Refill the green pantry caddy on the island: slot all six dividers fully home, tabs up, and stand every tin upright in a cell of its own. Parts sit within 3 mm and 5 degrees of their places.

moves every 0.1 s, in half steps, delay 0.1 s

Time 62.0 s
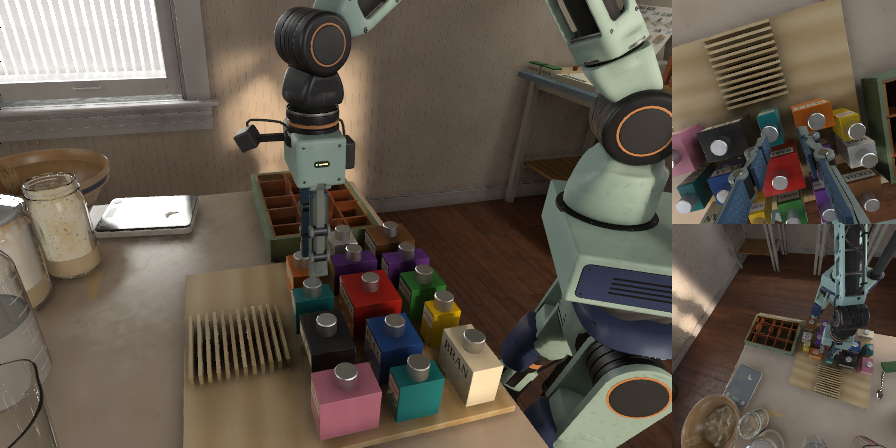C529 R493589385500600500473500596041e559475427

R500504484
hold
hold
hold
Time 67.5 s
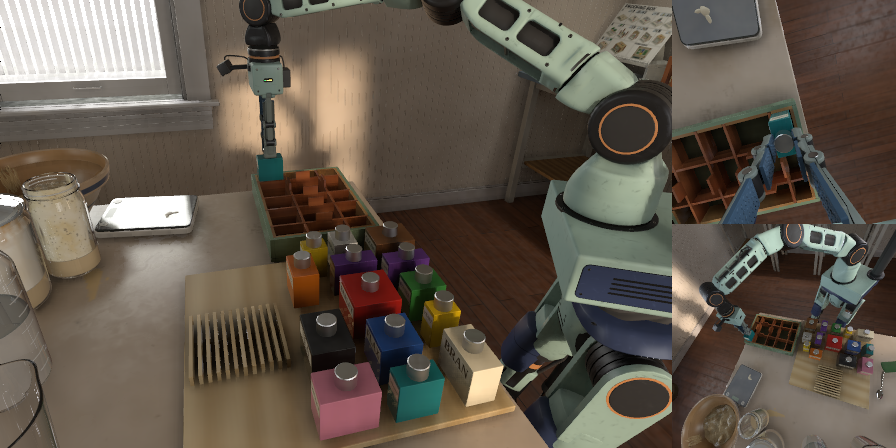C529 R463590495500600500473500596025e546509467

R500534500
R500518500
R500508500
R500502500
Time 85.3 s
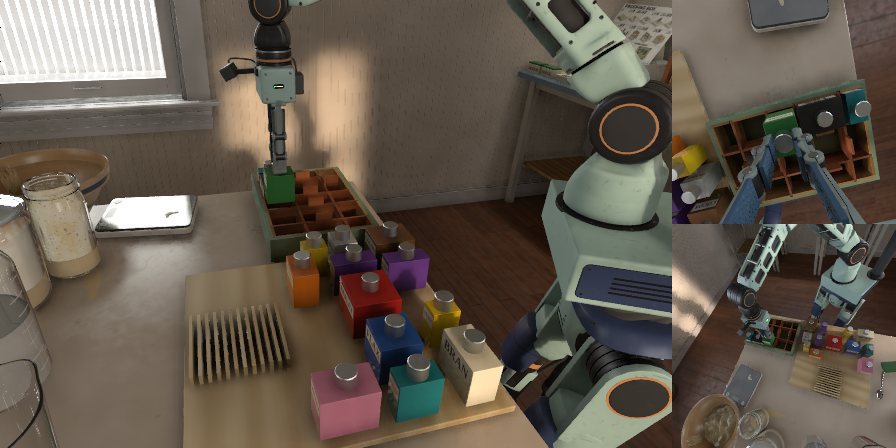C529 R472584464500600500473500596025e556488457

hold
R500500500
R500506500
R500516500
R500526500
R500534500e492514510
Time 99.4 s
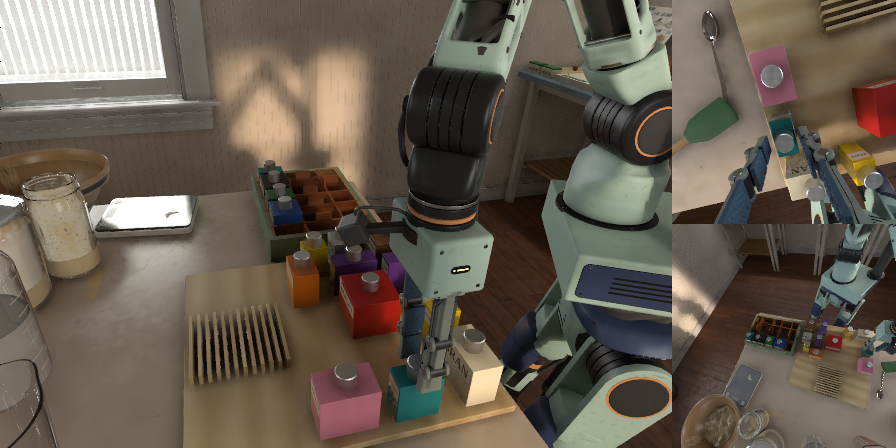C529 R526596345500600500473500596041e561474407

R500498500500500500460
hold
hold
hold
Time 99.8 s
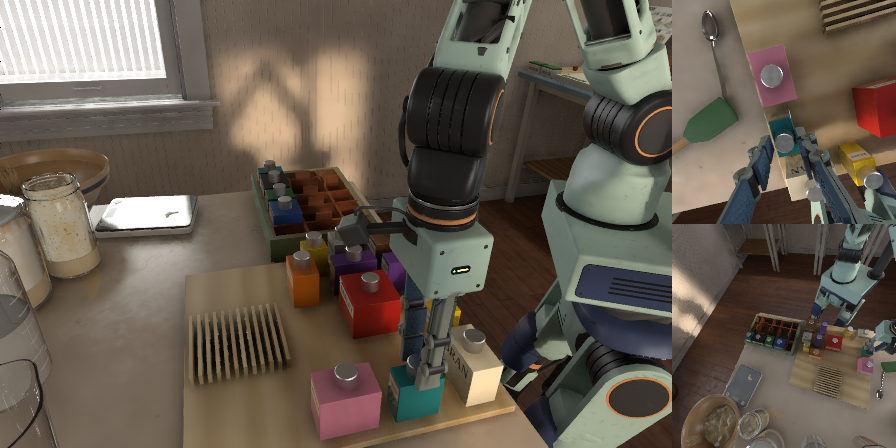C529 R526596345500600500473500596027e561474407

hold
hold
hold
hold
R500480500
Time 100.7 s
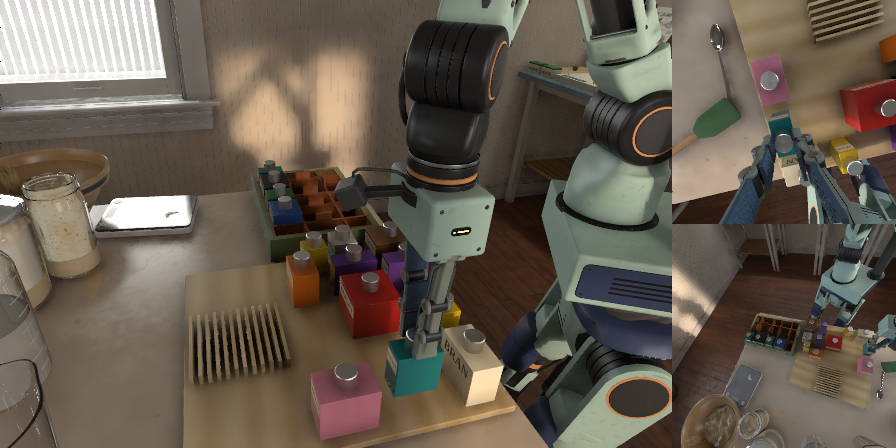C529 R524585348500600499472501596025e566471410

R454454589
R448474600
R447482605e511496540
R448488607e503500540
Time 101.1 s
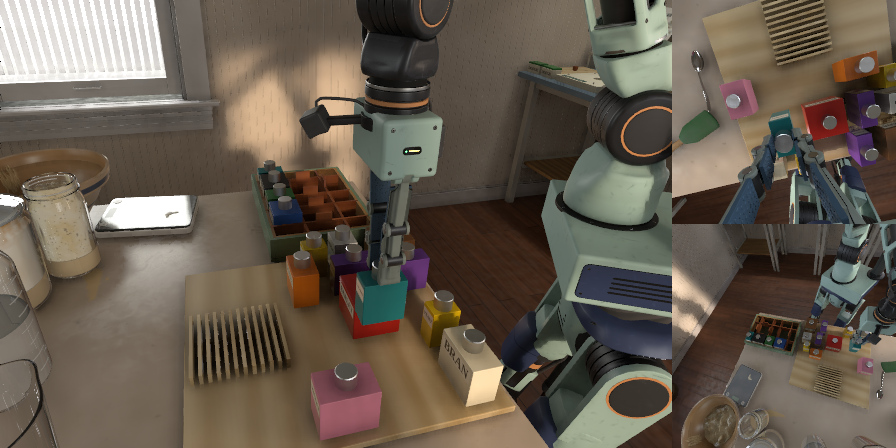C529 R514576368500600499472501596025e573466419

R447494605
R449498604
R449500604
R449500604
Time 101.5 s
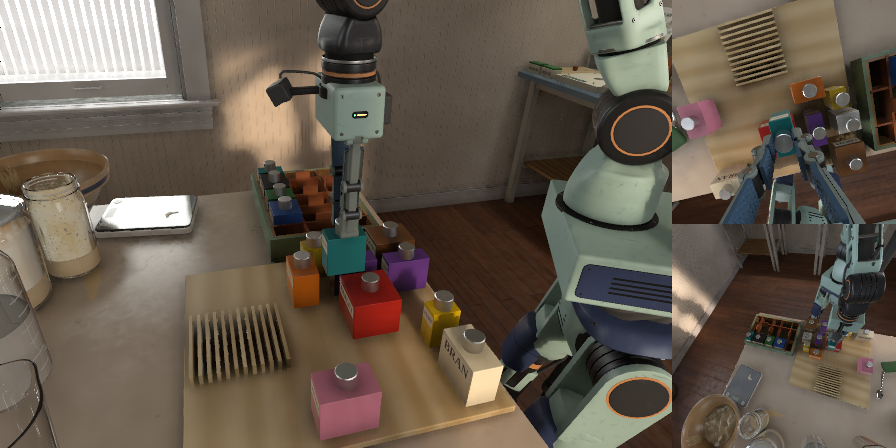C529 R503574391500600499472501596025e574467427

R445500606
R446500603
R447500605
R449502604
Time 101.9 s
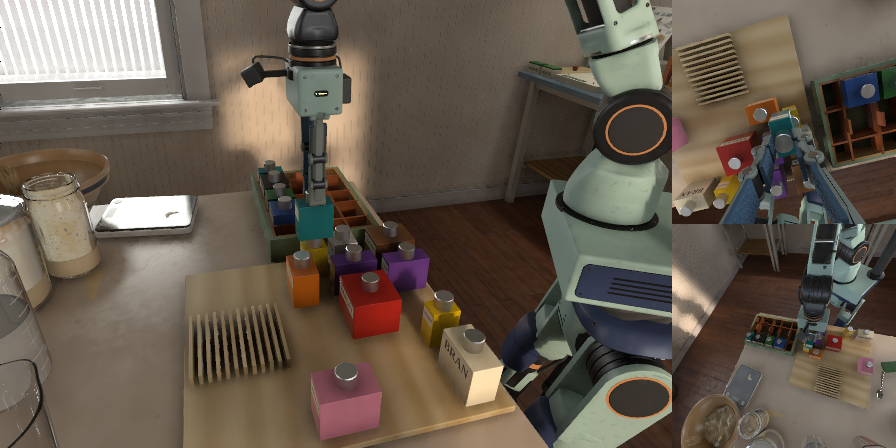C529 R491574414501600499472501596025e570470435

R450508601
R457526583e468532540
R470542558e472532534
R486542530e480522517
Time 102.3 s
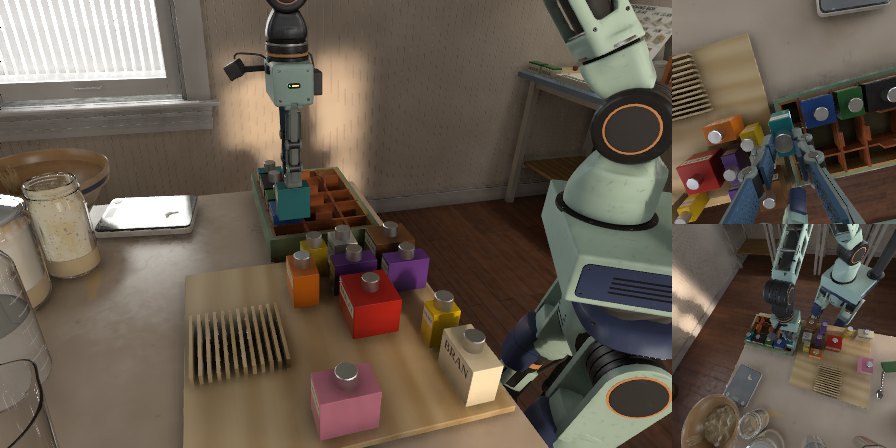C529 R481578434501600499473501596025e563476444

R497534507e488510507
R502518499
hold
hold
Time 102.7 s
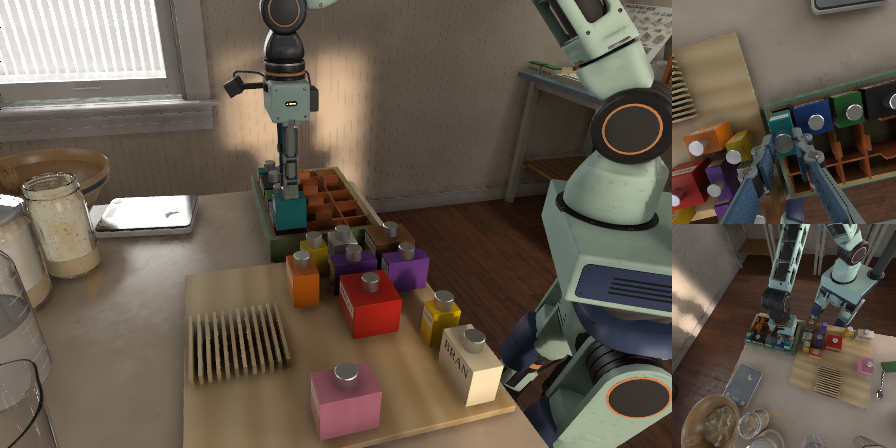C529 R480584436500600500472500596025e560480447

hold
R499506498
R497516499500502500500
R498526501
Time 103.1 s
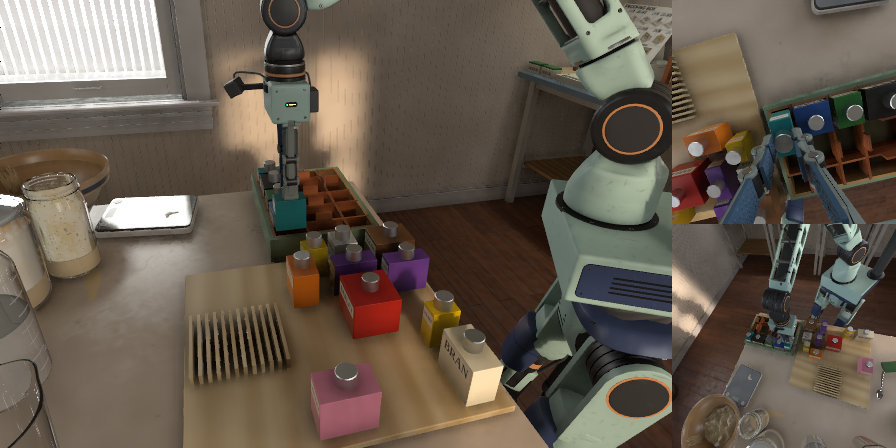C529 R480585436500600499473501596025e560480447

R500534500
R502542499
R502542499
R500532500
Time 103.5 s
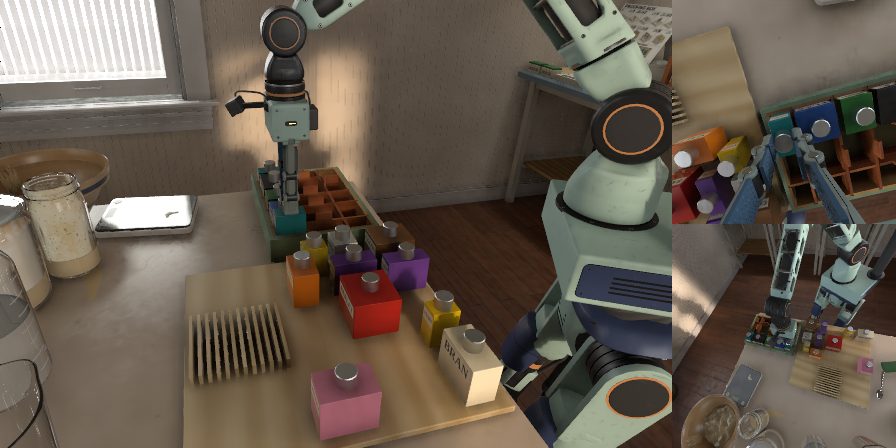C529 R480593436500600500473501596025e557482448

R500518500
R500508500
hold
hold
R500502500502500499516
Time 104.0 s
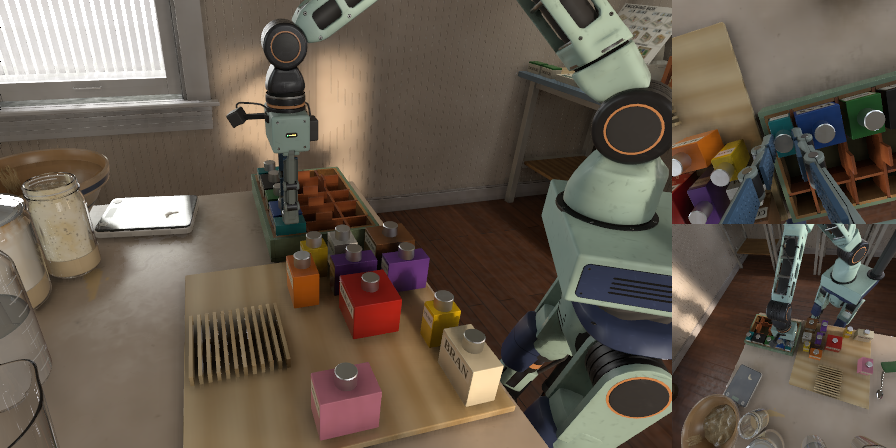C529 R480597436500600499473500596025e556484448

hold
hold
hold
hold
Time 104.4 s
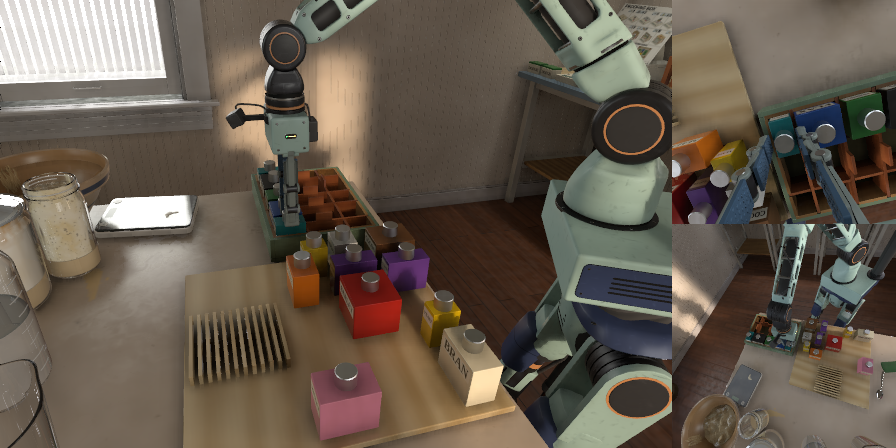C529 R480597436500600500473500596036e555484448

hold
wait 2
R500478500
R503452498
R512426485
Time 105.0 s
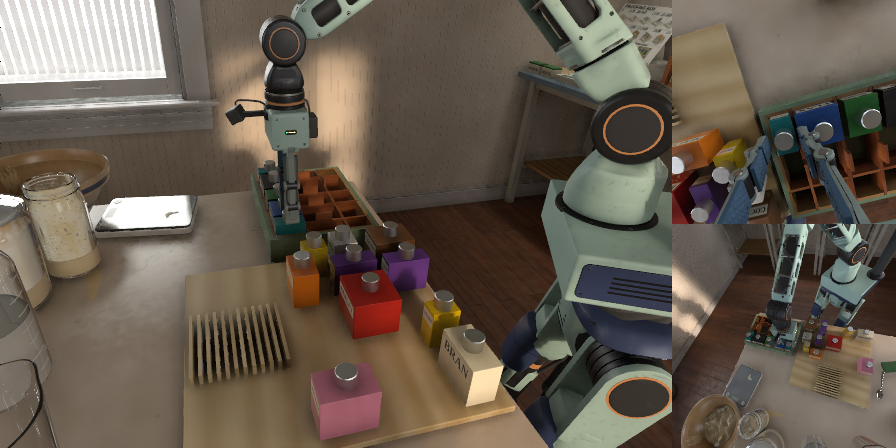C529 R480594436500600500473500596041e556483448

R530416468
R553438442
R573474420
R581500410e551464464
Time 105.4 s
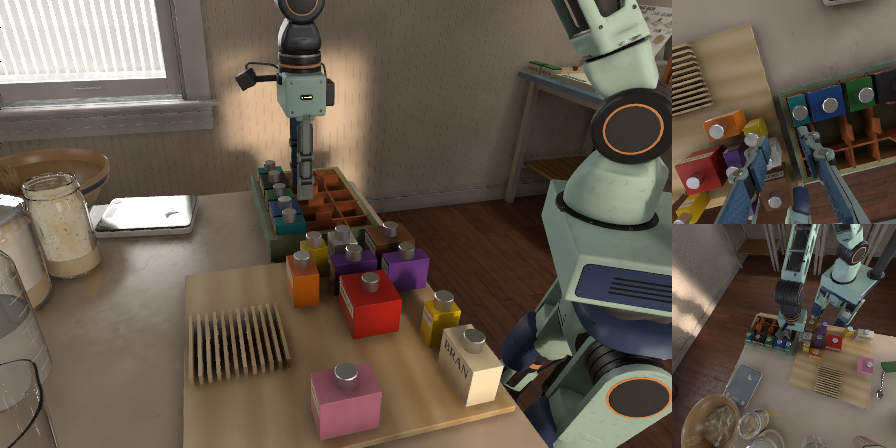C529 R489579427500600500473500596041e566474442

R581512410497498499500
R573528420
R561540435
R535542462
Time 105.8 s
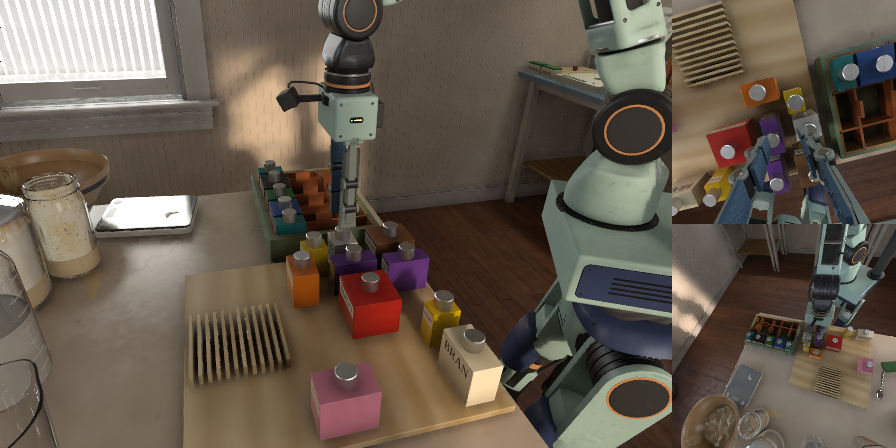C529 R505583408499600500472500596041e575467434

R516534483
R502520496
R500506500500500500500
hold
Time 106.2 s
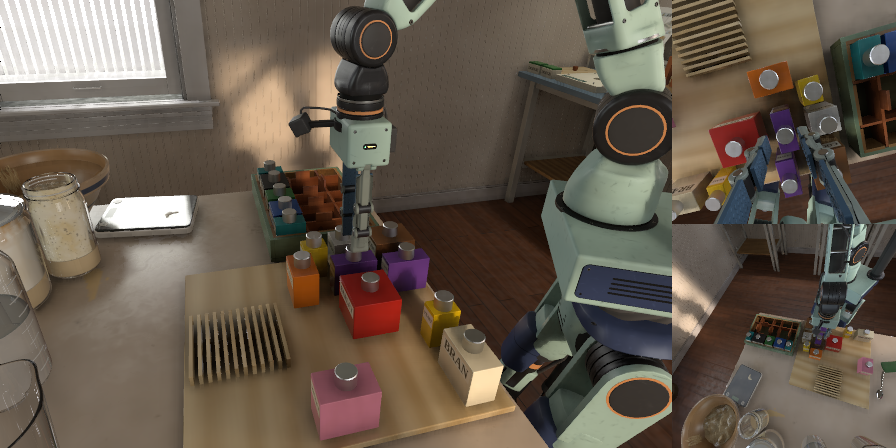C529 R508590405500600500473500596041e574468433

hold
R501512502
R501524502
R501530502
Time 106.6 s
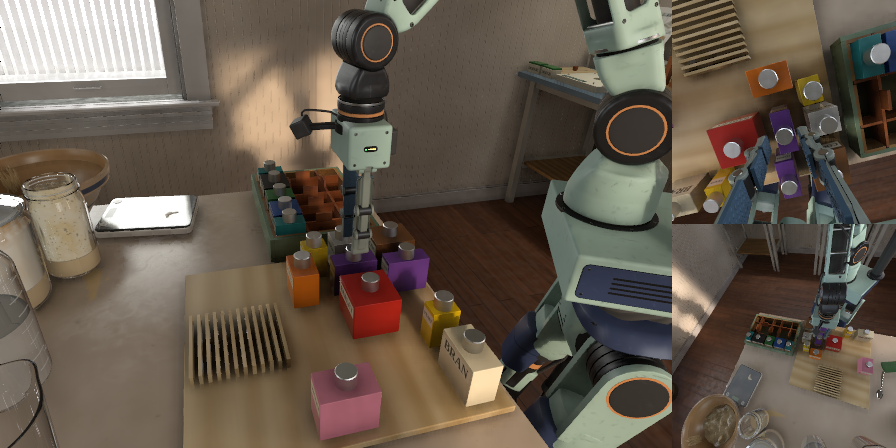C529 R509591405500600500473500596041e574468433

R500528500
R498518501
R500508500
hold
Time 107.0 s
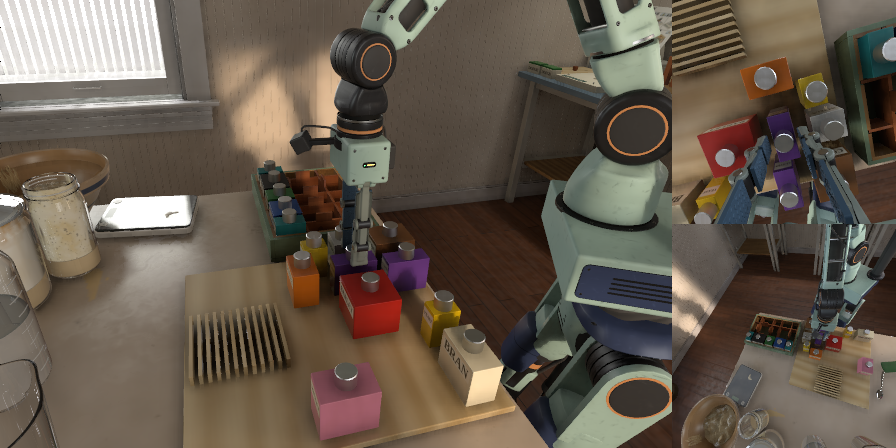C529 R508596405500600500473500596041e570470433

hold
R500500500500500500460
hold
hold
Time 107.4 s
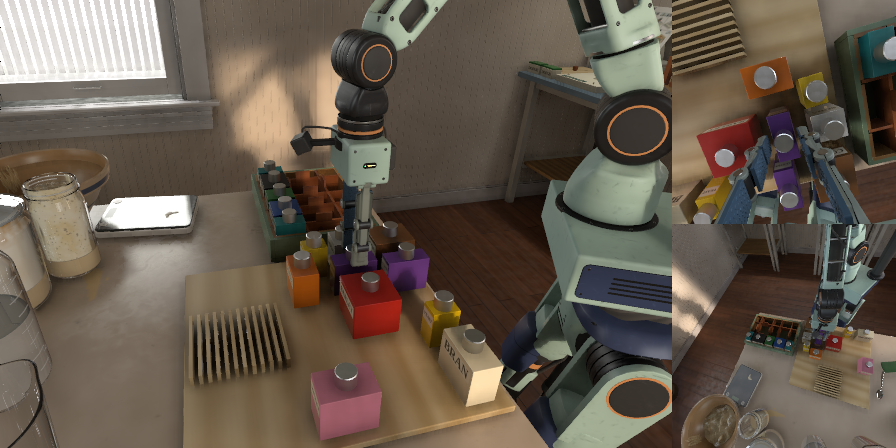C529 R509596405500600500473500596037e570470433

hold
hold
hold
hold
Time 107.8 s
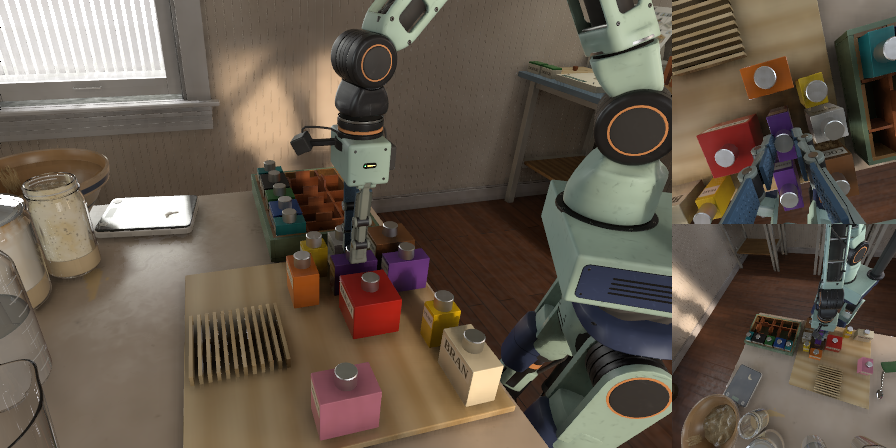C529 R509596405500600500473500596025e570470433

hold
R500480500
R498454501
R498420504
R495402515
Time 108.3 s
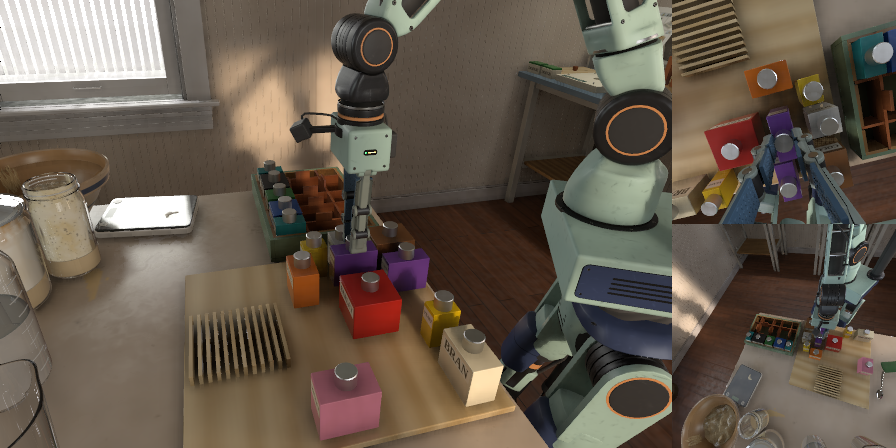C529 R508592405500600500473500596025e573468433

R488410545
R477434577
R468462601
R466484610
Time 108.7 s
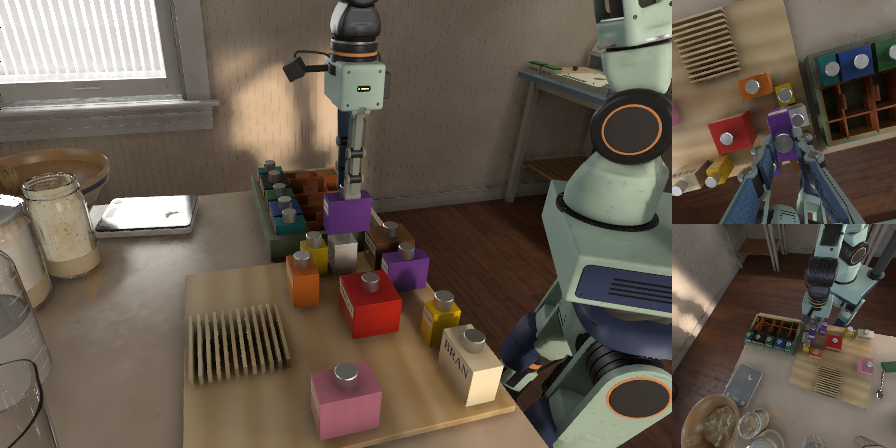C529 R505572417500600499472500596025e583464432

R465496615e482516546
R467500614e478520551
R467502614503500501500
R466502612
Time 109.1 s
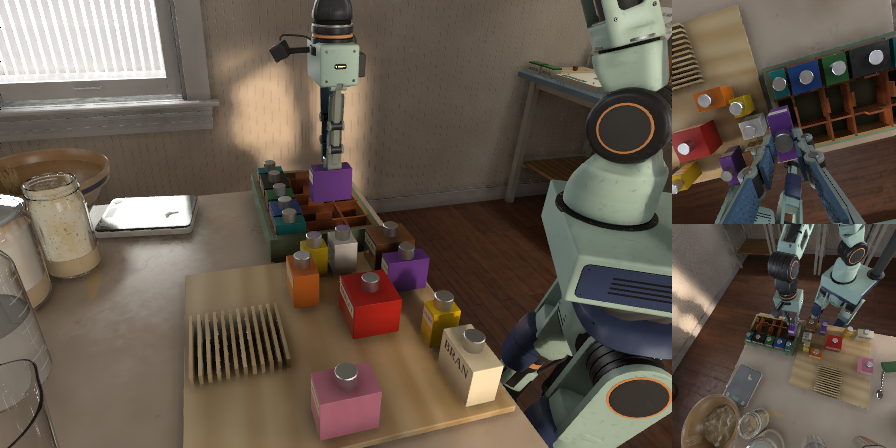C529 R497571442500600499473501596025e579467441

R466502612
R466502612
R466502612
R467504611
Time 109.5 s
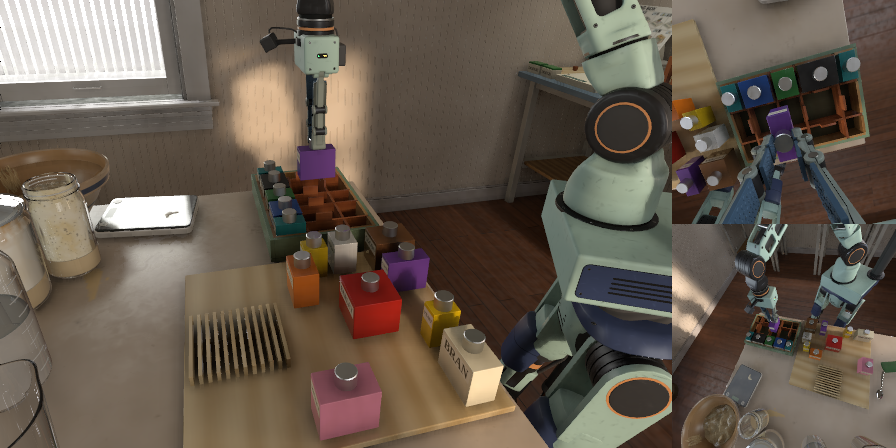C529 R490571467500600499473501596025e573474452

R466508612
R466512610
R470520600
R474526584e471556544
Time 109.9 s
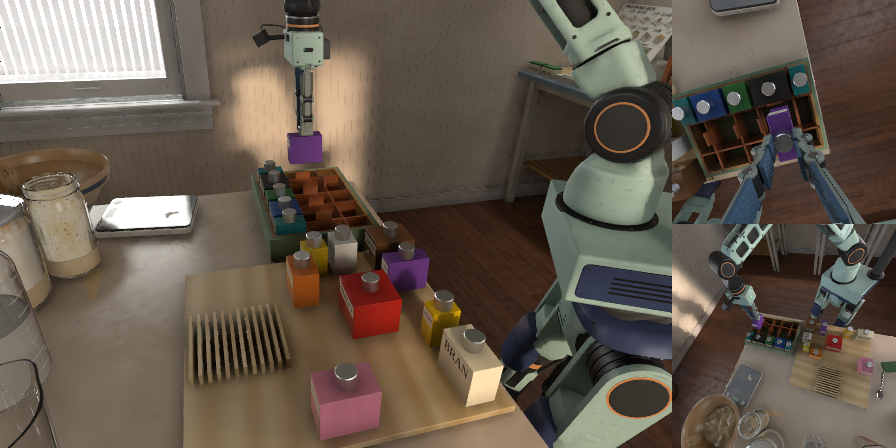C529 R483574491500600499473501596025e565484463

R484530550
R494530518
R500516500
R501504497
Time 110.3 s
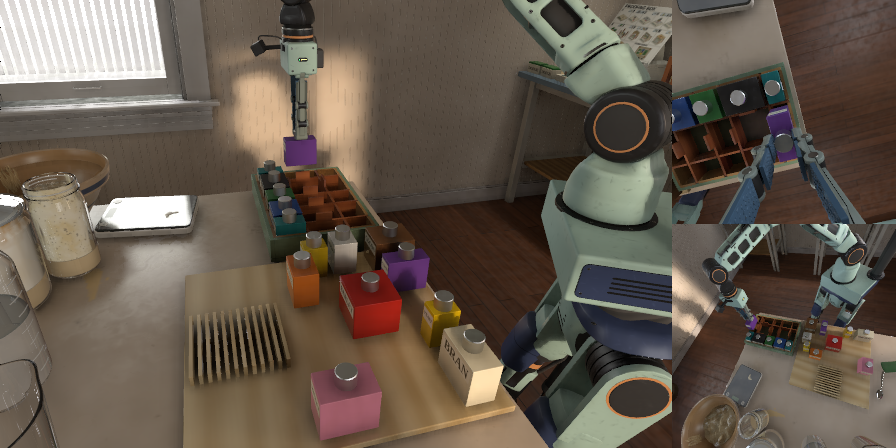C529 R480580500500600500473500596025e561493470

hold
hold
R499508498
R502518499
R502528499
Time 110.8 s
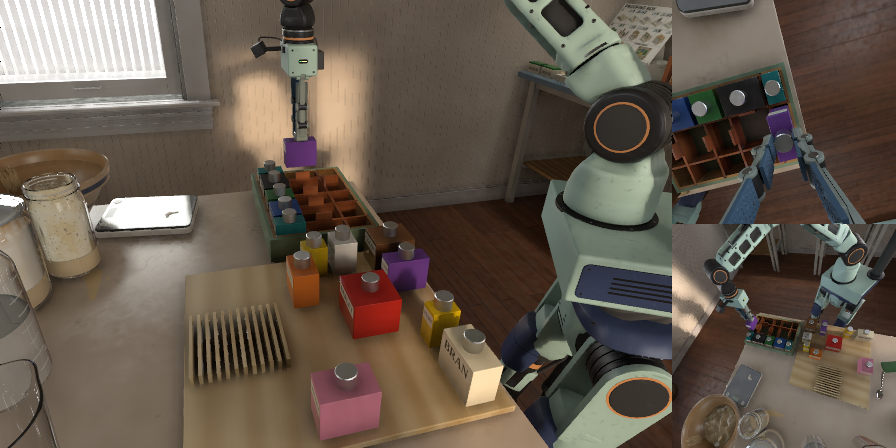C529 R480581500500600500473500596025e561493470

R500532500
R500536500
R500540500
R500542500
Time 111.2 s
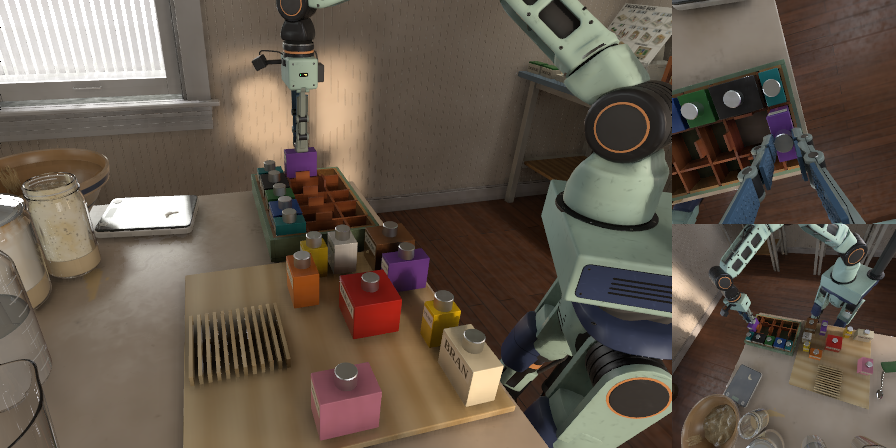C529 R480588500500600500473500596025e560495471

R500542500
R500530500
R500516500
R500506500
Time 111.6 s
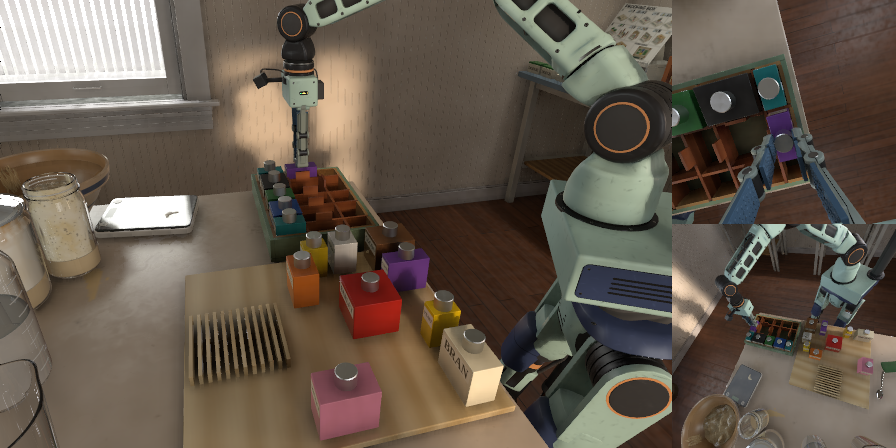C529 R480596500500600500473500596025e559498472

hold
hold
R500502500500500500516
hold
hold
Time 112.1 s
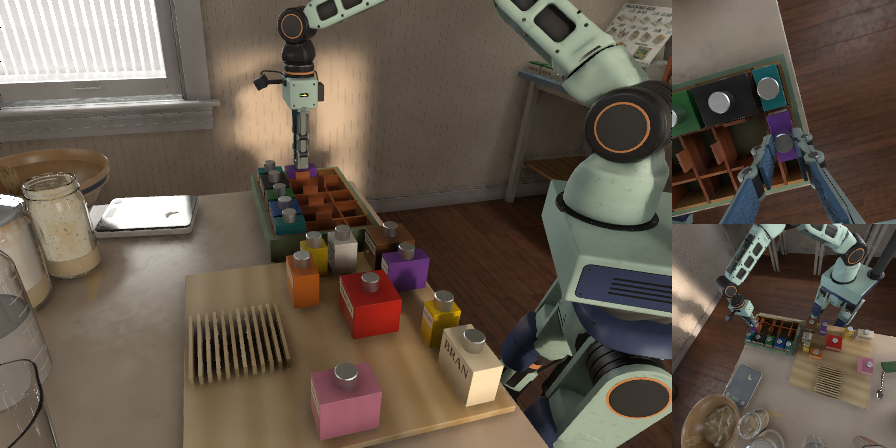C529 R480597500500600500473500596026e559498472

hold
hold
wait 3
R500480500
R501456497
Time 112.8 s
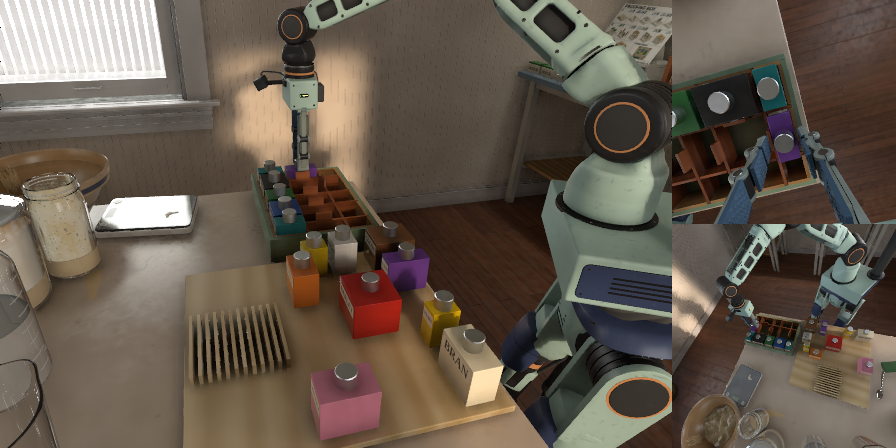C529 R480597500500600500473500596041e559498472

R504428483
R510416466
R521436431
R529470402
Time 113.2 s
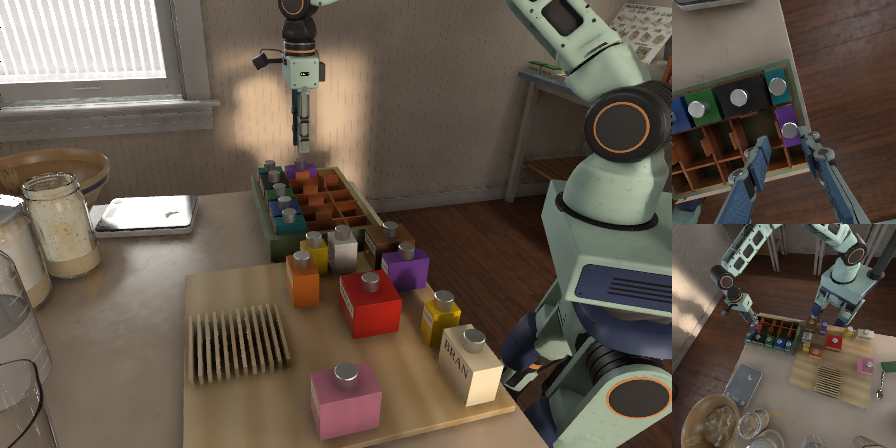C529 R481583496499600500473500596041e562491468

R532490387e534448456
R533496386
R534498388
R533498386
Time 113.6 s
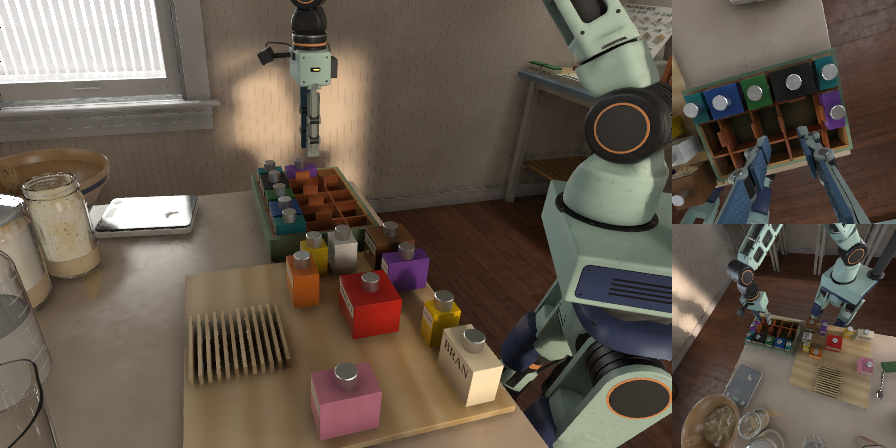C529 R488579473499600501473499596041e570479458

R535500385
R533500386
R533500386
R534500388
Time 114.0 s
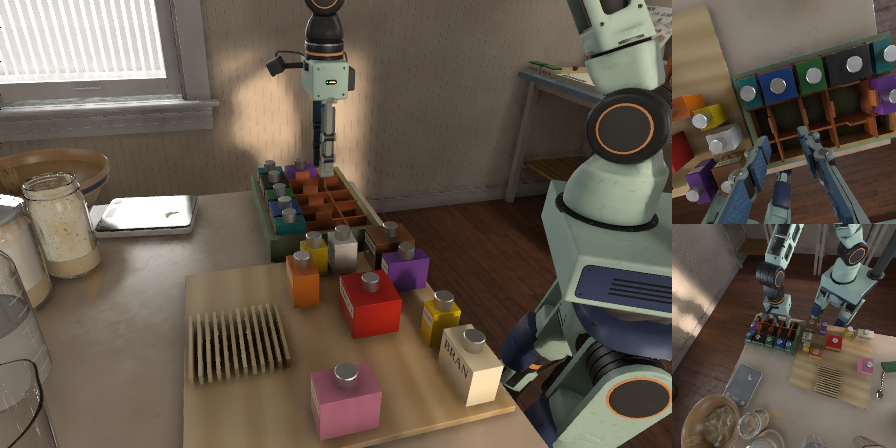C529 R495579448499600501473499596041e575471446

R534502388
R533502386
R533504386e506488468
R533508386e501492471
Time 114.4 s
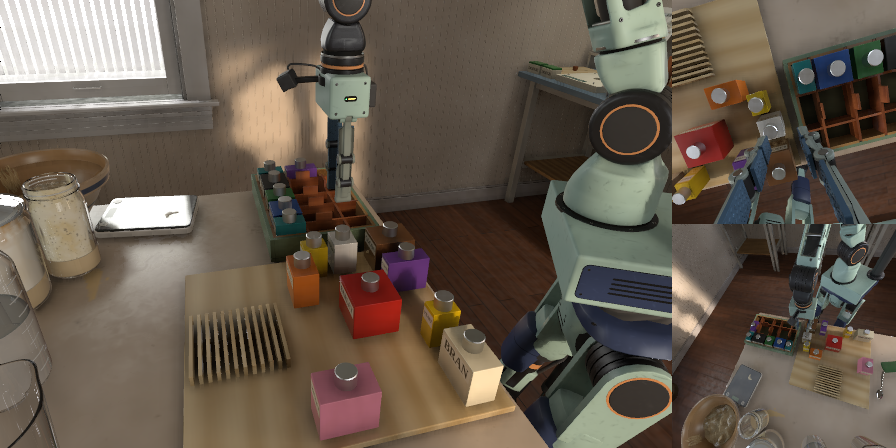C529 R503579424499600501473499596041e579466436

R533512389e496496470
R533518389e491500470
R529524398e482506474
R525532414e474510481
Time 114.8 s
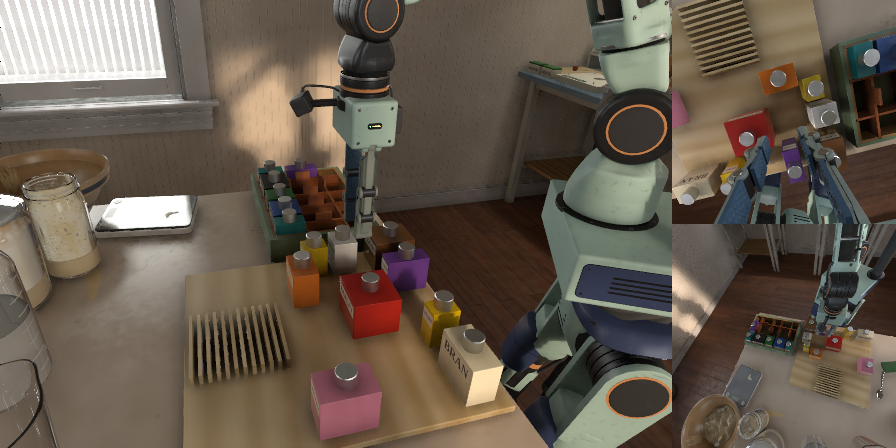C529 R510582399500600501473499596041e578465429

R514534447
R507530477
R503516493
hold
